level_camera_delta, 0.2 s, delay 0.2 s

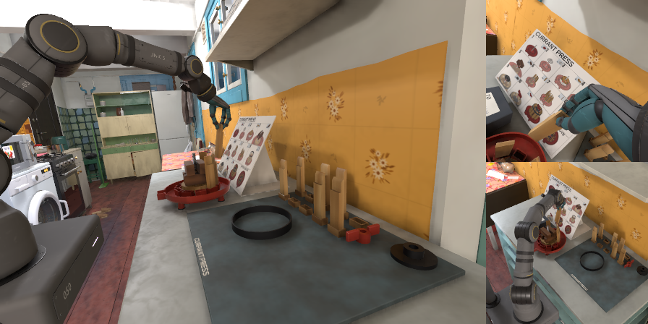R -85 37 827, -11 97 22, 83 -4 56, 4, tips 12 30 104, 18 46 106, 4 47 105. Base. Camera 282, -2 20 98, 100 8 0

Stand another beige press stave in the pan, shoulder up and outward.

R485571486501499501496t502510497i499493497m500496498 B500500500
